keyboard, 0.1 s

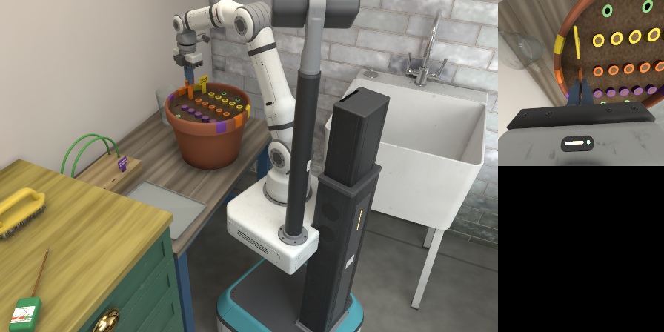R -219 756 1520, 0 100 0, 74 0 -67, 3. Base. Camera 1046, 1 61 79, 100 -1 0

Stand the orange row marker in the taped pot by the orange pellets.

> f4 x3
